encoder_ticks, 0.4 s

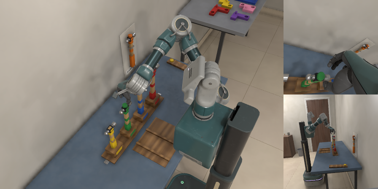R joints 128 24 -111 124 -98 87 -60, 454 -16 306, 4 -1 -100, 91 -41 4, 39, tips 15 20 124, 24 74 125, 6 74 125, -9 40 66, -21 39 60. Torso joints 612. Base. Camera -132 639 1304, 40 -54 -74, -83 -55 -4
3500,2319,788,3458,930,3042,1369,39,15,20,124,24,74,125,6,74,125,-9,40,66,-21,39,60,612,0,0,2048

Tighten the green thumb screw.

3467,2467,801,3521,820,2835,999,39,14,20,124,24,74,125,6,74,126,-9,40,66,-21,39,59,612,0,0,2048
